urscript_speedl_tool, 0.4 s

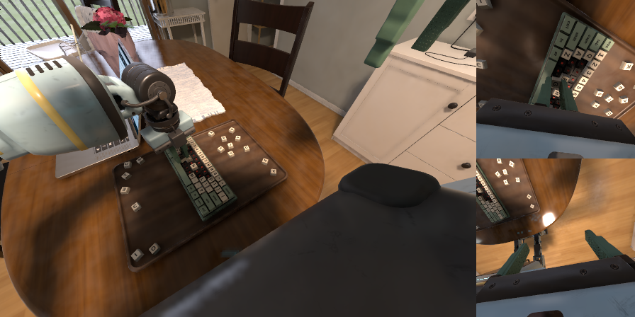R 238 84 266, 0 100 0, 88 0 48, 110. L -166 362 288, 0 100 0, 69 0 72, 17. Base. Camera 429, 0 79 61, 100 0 0

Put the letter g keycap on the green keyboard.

speedl(in_tool([0.000, 0.000, 0.000, 0.00, 0.00, 0.00]), a=5) # right
rq_move(0) # right
speedl(in_tool([-0.032, 0.032, 0.010, 0.01, 0.00, 0.37]), a=5) # left
rq_move(230) # left
set_base([0.000, 0.000, 0.000])
